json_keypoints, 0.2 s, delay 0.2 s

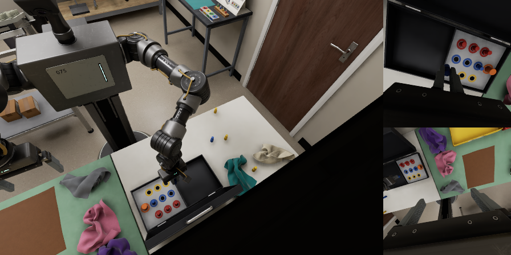R 547 -175 1303, 0 0 -100, 0 -100 0, 110. L 612 193 964, 13 2 -99, 14 -99 0, 13. Base. Camera 880 98 1835, -47 28 -84, 45 89 5
{"right": {"points": [547.2, -175.2, 1423.4, 547.1, -110.3, 1303.4, 547.1, -240.3, 1303.5]}, "left": {"points": [595.8, 190.5, 1082.7, 614.1, 176.9, 963.8, 609.6, 209.4, 963.9]}, "base": [0.0, 0.0, 0.000]}

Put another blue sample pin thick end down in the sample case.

{"right": {"points": [547.0, -175.2, 1423.5, 546.9, -110.2, 1303.5, 546.9, -240.2, 1303.5]}, "left": {"points": [616.9, 119.0, 1059.1, 634.6, 105.4, 940.3, 632.7, 135.3, 940.3]}}
